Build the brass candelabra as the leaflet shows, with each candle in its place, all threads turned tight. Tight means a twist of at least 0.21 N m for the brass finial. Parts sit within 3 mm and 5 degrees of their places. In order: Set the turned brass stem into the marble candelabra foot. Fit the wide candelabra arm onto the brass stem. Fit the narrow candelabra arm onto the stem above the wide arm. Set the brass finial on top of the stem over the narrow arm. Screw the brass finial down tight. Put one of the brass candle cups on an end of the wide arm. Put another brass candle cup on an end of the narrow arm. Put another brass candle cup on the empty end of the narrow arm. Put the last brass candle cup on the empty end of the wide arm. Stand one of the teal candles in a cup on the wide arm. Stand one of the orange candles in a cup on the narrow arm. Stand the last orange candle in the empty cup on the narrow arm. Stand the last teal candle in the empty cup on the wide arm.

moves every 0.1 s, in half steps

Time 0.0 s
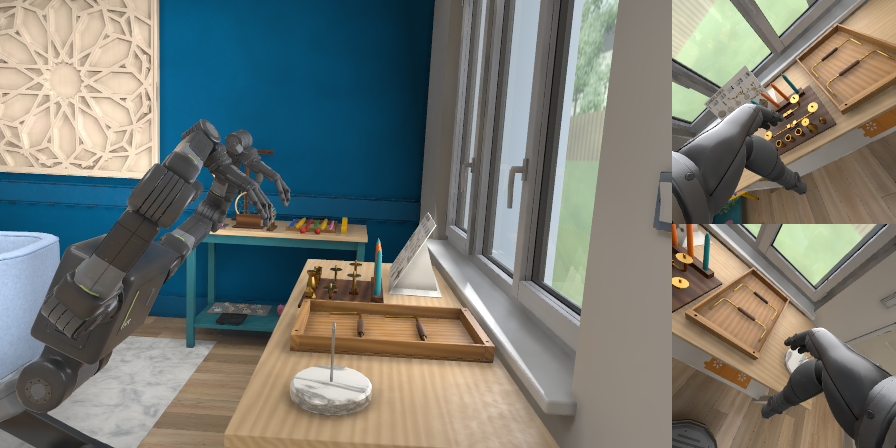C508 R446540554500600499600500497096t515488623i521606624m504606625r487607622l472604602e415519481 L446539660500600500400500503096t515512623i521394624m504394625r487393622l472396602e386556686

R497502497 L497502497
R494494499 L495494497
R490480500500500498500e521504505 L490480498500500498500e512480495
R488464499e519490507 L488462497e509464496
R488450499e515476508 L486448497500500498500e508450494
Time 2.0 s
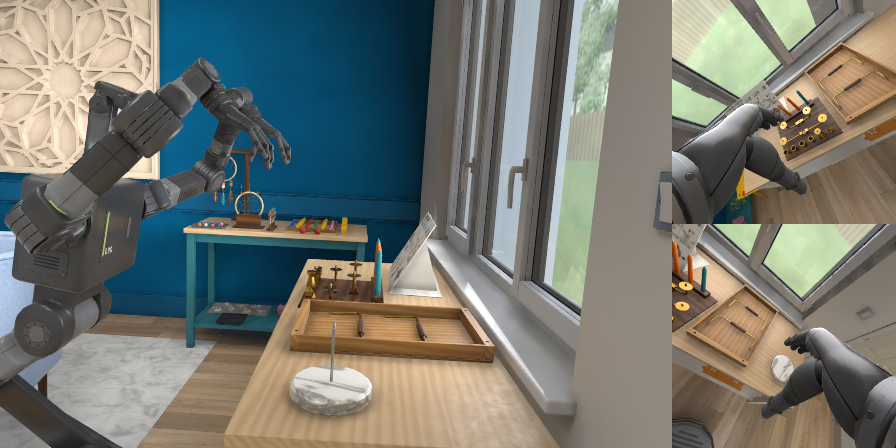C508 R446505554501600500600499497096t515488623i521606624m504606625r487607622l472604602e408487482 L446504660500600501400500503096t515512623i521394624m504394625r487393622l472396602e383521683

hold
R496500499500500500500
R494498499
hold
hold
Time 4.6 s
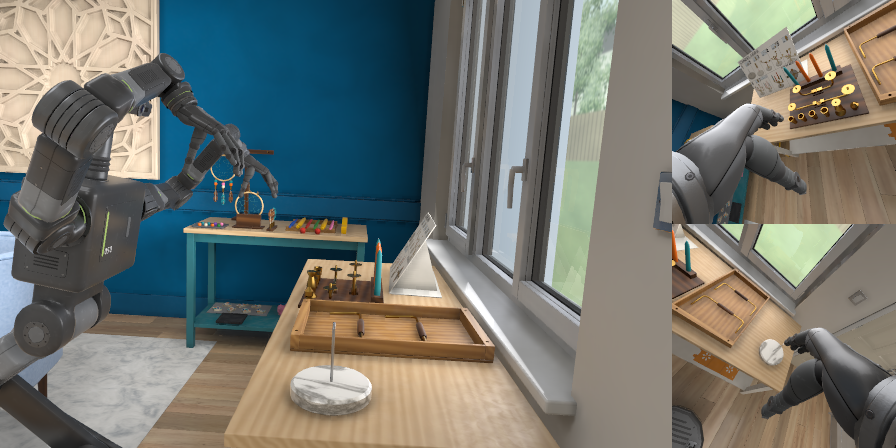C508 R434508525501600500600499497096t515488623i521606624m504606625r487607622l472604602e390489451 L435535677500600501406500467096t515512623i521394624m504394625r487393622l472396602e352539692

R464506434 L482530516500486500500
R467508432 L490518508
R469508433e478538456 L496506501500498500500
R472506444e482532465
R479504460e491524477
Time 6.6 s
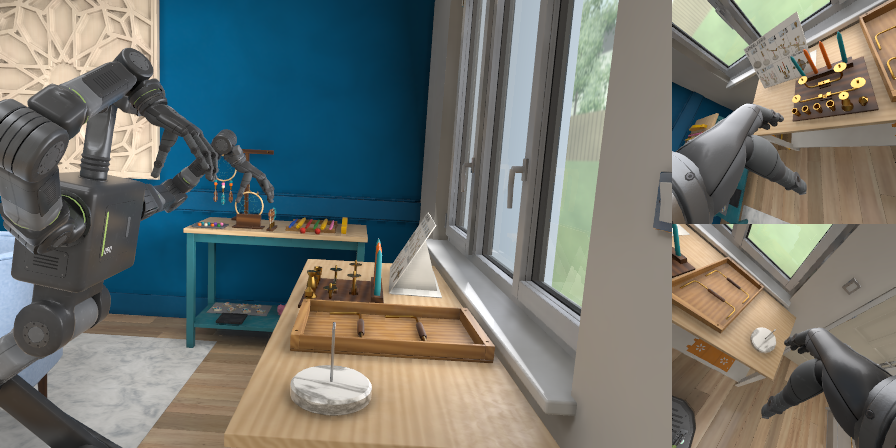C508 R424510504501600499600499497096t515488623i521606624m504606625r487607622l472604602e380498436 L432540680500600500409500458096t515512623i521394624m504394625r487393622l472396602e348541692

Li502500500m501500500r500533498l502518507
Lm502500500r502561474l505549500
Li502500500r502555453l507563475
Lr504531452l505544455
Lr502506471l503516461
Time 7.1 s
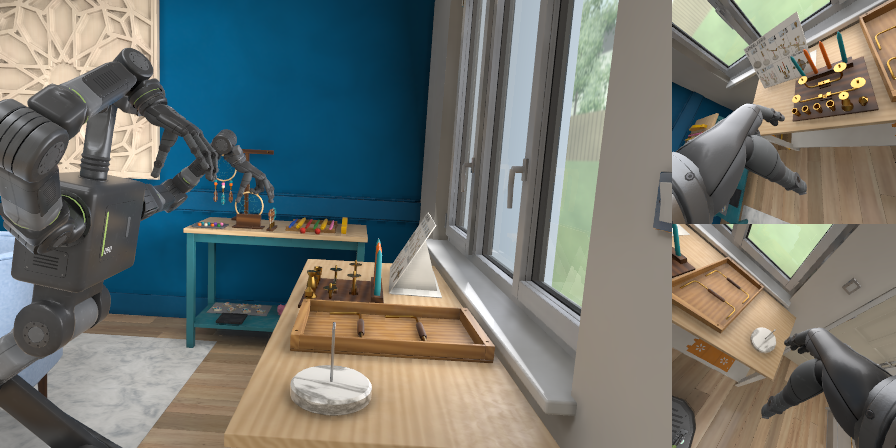C508 R424510504501600499600499497096t515488623i521606624m504606625r487607622l472604602e380498436 L432540680500600500409500458096t515512623i524395624m506394625r490459580l478461582e348541692

Lr500501491l501501481
Lr500500494l501500493
Ll501500495 B502499497
Lr500500498l500499497 B509496485
Lr500500499 B519490468
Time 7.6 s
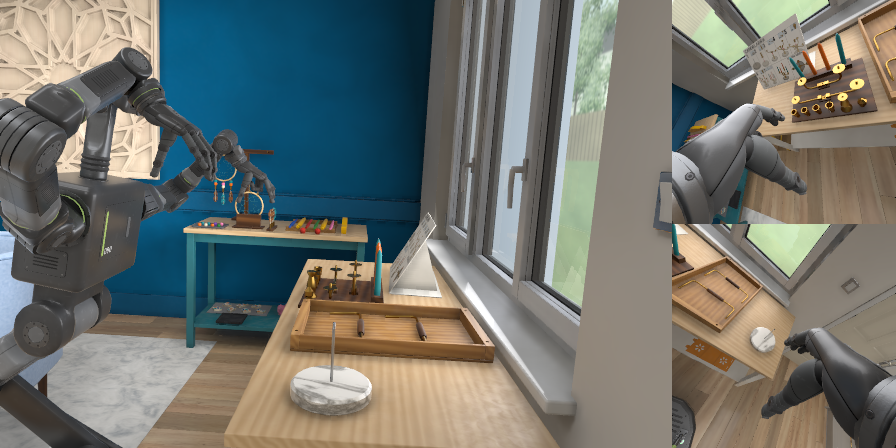C508 R424510504501600499600499496096t515488623i521606624m504606625r487607622l472604602e379498435 L433540680500600500409500459096t515512623i524395624m506394625r490460566l479461560e352541691

L504500493 B528485451
B533481440
B536479433
B537478433
B536480438
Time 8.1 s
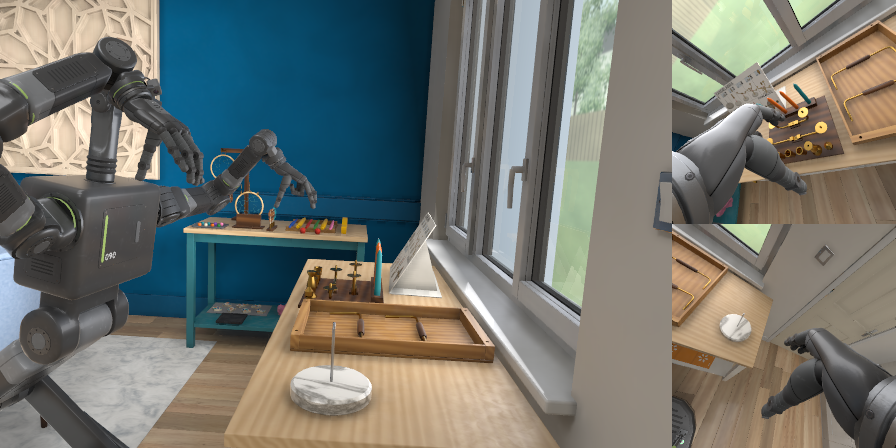C508 R427511472501600500596499474096t515488623i521606624m504606625r487607622l472604602e370499417 L475539642500600501402501481096t515512623i524395624m506394625r490460566l478461560e401539673

B530484449
B521490464
B510496482
hold
hold
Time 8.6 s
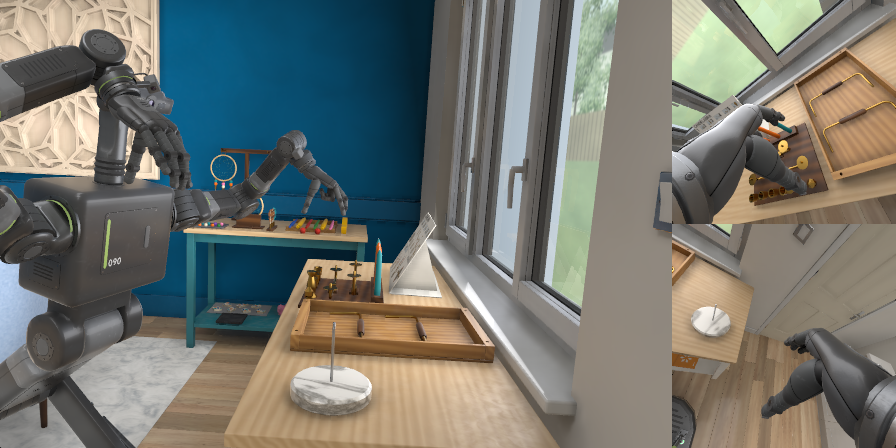C508 R427511458500600500593499463096t515488623i521606624m504606625r487607622l472604602e364498409 L494540621500600501400500492096t515512623i524395624m506394625r490460566l478461560e422540660

hold
hold
hold
hold
hold
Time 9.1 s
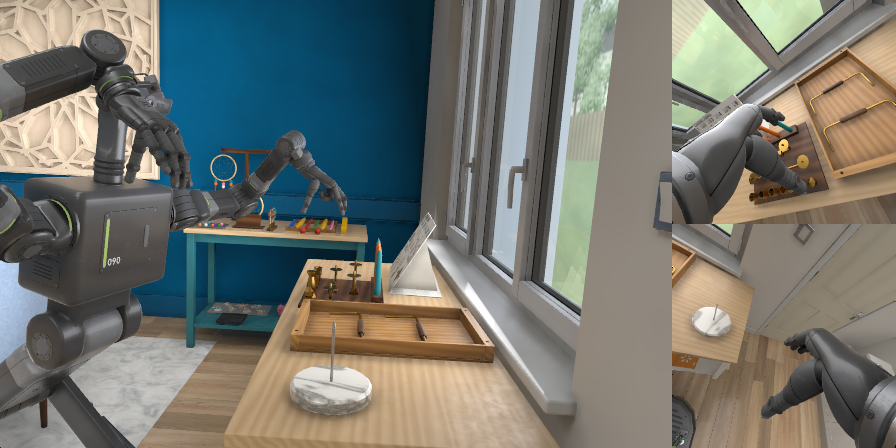C508 R427511459500600499593499463096t515488623i521606624m504606625r487607622l472604602e365498409 L494540622500600500400500492096t515512623i524395624m506394625r490460566l478461560e422540660

hold
L495512511500496500500t500496501i500507501m500504500
L492530525500490500500t500491501i500512501m500509500
L490552541500482500500t500489501i500514501m500512500
L488566553500474500500t500487500i500512500m500512500
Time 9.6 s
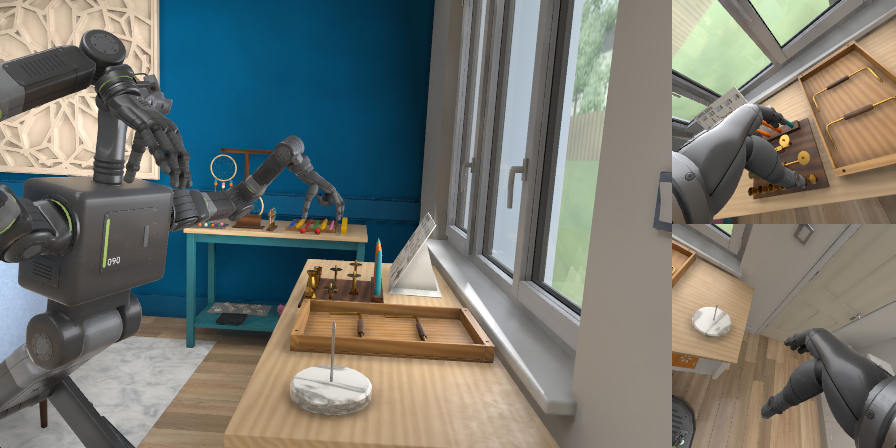C508 R427511459500600499593499463096t515488623i521606624m504606625r487607622l472604602e365498409 L492546626500600500401500485085t515504624i524406626m506402625r490460566l478461560e417542662

L484576558500468500500t500488500i500511500m500512500
L484578560500464500500t500487500i500511500m500512500
L485574556500462500500t500486500i500511500m500512500e445524506
Re502504499 L487572554500462500500t500488500i500505500m500512500e454522503
L489572555500462500500t500497500i500505500m500505500e456518502
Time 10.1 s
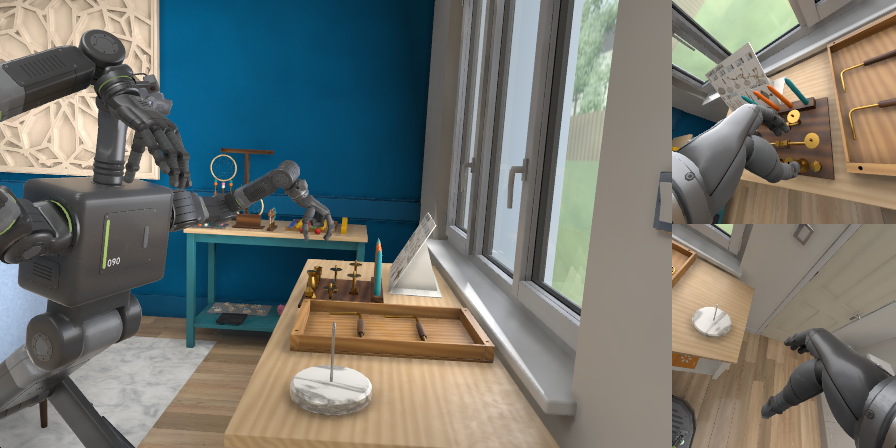C508 R427511459500600499593499463096t515488623i521606624m504606625r487607622l472604602e365499409 L489565641500600500410500456048t515484624i524423626m506421625r490460566l478461560e403549664

L489572557500464500500t500498500i500503500m500505500e457512500
L487572554500468500500i500502500m500501500e461510501
L488568553502472500500t500489499i499505499m500506499r500500498l501500498e466510498
L489558545502478500500t500498500i500501500m500501500r500501500l501500500
L494548535500484498500t500493499i500504499m500504499r500500499l500500499
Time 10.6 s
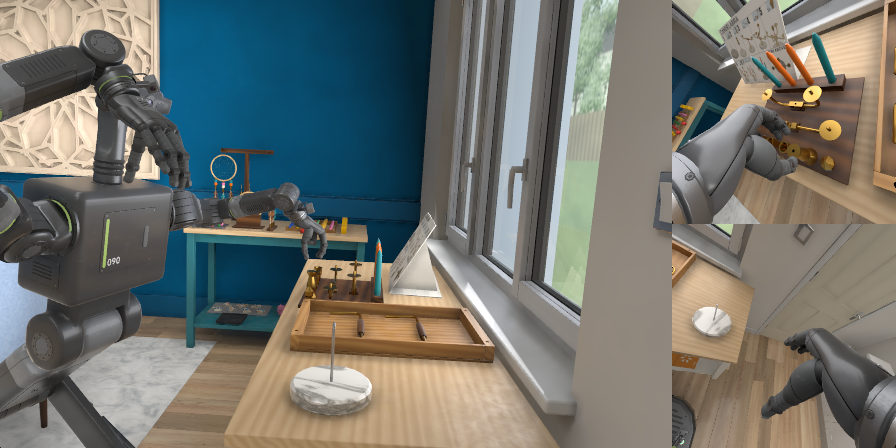C508 R427511459500600499593499463096t515488623i521606624m504606625r487607622l472604602e365499409 L486581654500600500423499436037t515478624i523427625m506427625r490460565l479461559e394551664

L494536523500490498500t500503500i500498500m500498500r500500501l500500501
L497528514500494500500
L499518506
L500512502500498500500
hold
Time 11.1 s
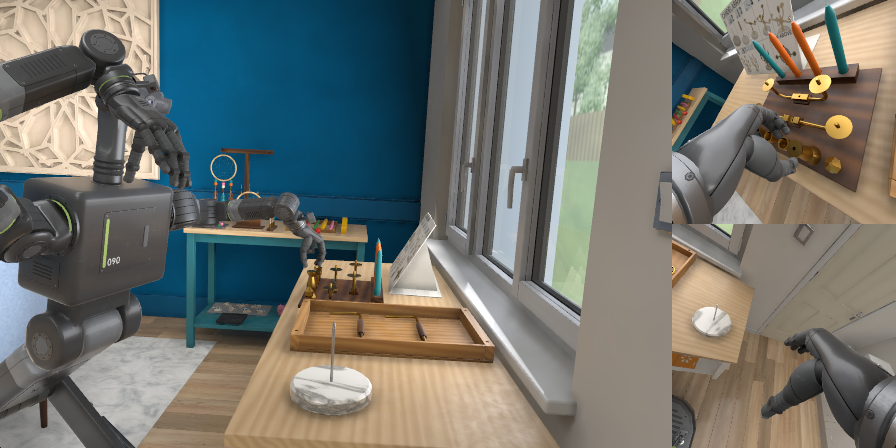C508 R427511459501600499593499463096t515488623i521606624m504606625r487607622l472604602e365499409 L485589659500600499428500431039t515480624i523426625m506426625r490460566l479461560e392551664

hold
L500498498
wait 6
L503496497
L505496497
hold
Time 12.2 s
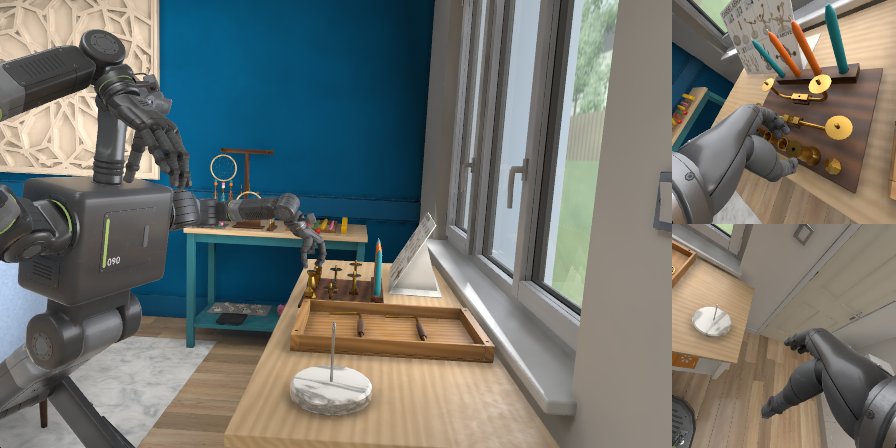C508 R427511459501600499593499463096t515488623i521606624m504606625r487607622l472604602e365499409 L485590659500600499428500430040t515480624i523426625m506425625r490460566l479461560e392551664

hold
hold
L499516496t500496500i500504500m500504500
L501536496t500491500i500509500m500509500
L501542496t500489500i500511500m500511500
L501532496t500490500i500511500m500511500e498504501
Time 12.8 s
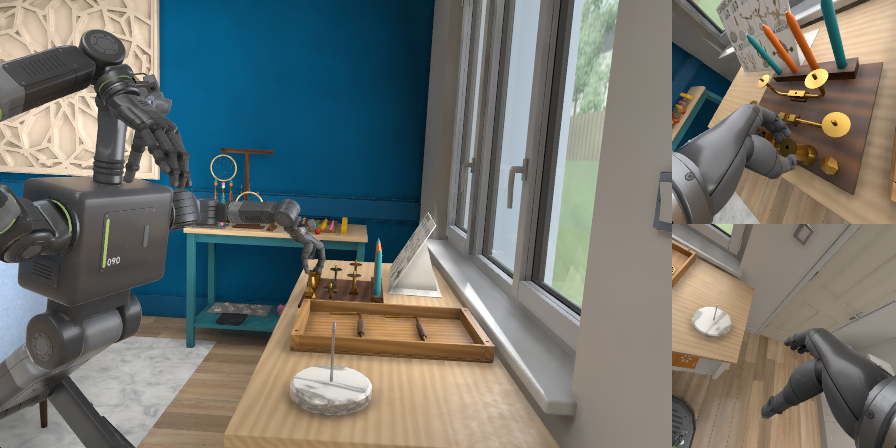C508 R427511459501600499593499463096t515488623i521606624m504606625r487607622l472604602e365499409 L486596658500600499428500430026t515474624i523433625m506433625r490460566l479461560e392551664

L500518498t500501500i500501500m501500500e500504502
L500506498t500497499m500499499r500500499l500500499e499506498
Lt500493497i500499499m500500498r500500497l500500497
Ll501500497
Lt500492498i500504499m500504499r500500497
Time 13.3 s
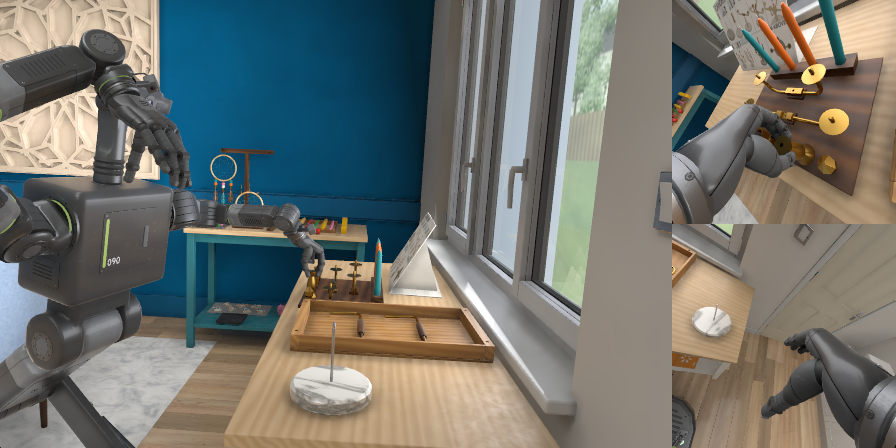C508 R427511459501600499593499463096t515488623i521606624m504606625r487607622l472604602e365499409 L485598658500600499428500430019t516469623i523436625m506434624r490460564l479461557e392552664

Lm500505499r500500497l501499498
Ll501500498
Lr500500497l500500498
Lt500493499r500500497l500500498
Ll500500498
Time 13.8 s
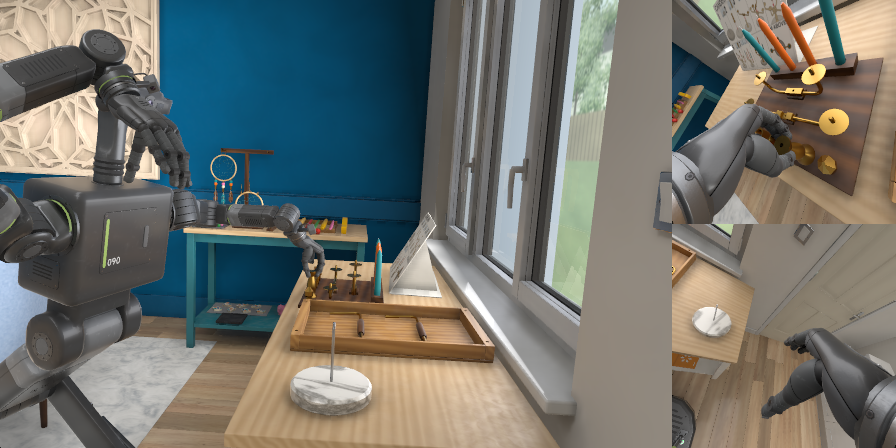C508 R427511459500600499593499463096t515488623i521606624m504606625r487607622l472604602e365499409 L486598658500600499428500430018t516469624i524438624m506436624r490460559l479460554e392552664

Lr500499497l500499498
L500488498i499503500m500505499l500499498
L500472498
L505450495502504500500
L511434490502512500500t500492498i500504499m500506498r499499499l500499499
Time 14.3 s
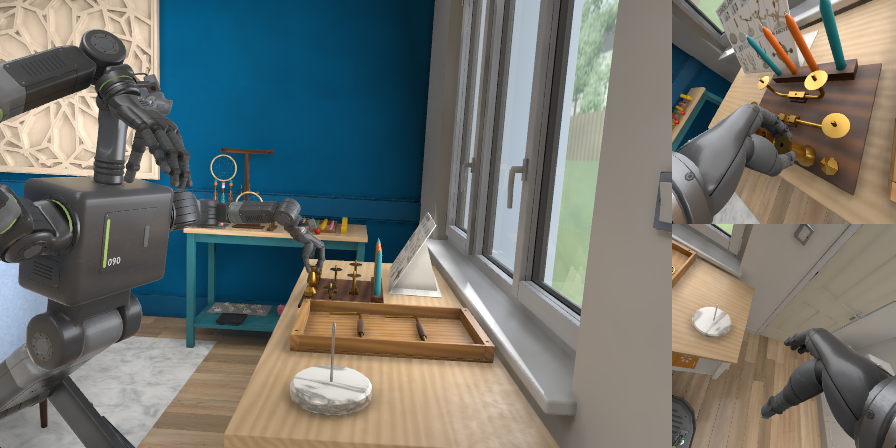C508 R427511459500600499593499463096t515488623i521606624m504606625r487607622l472604602e365499409 L486592658500600500427500431018t516469624i523438625m506435625r490459557l478459552e392551664

L517430481500520500500
L519434472500524500500e523500499
L519442461500528500500r500498499
L518450451500530500500
L517460438500532500500
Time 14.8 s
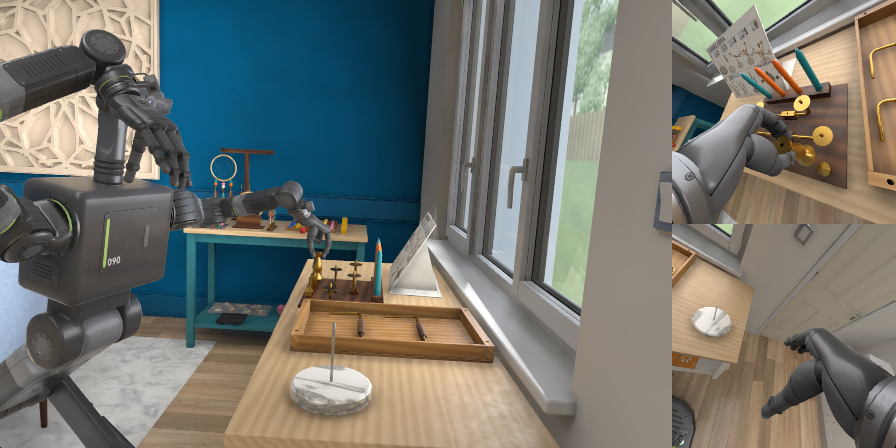C508 R427511459500600499593499463096t515488623i521606624m504606625r487607622l472604602e365499409 L490580651500600500415500447018t515469624i524438625m506436625r490457556l478458551e397550664

L515466428500532500500
L514472417500534500500
L512476406500536500500
L511480394500536500500e542488496
L508484387500536500500e549488493
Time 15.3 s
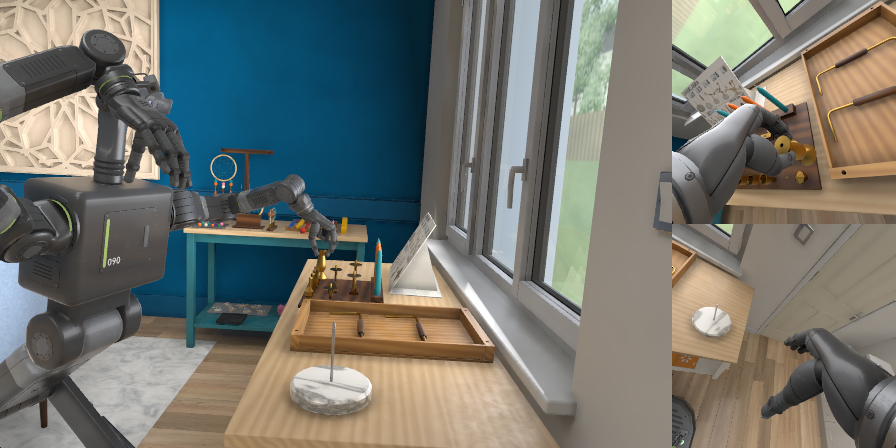C508 R427511459500600499593499463096t515488623i521606624m504606625r487607622l472604602e365499409 L494574630500600500403500474018t515469624i524438625m507436625r490457556l478458551e406547664

L507488383500536500500e556484491
L507490383500534500500e560478488
L505490382498532500500
L506490380498530500500
L505490382500528500500
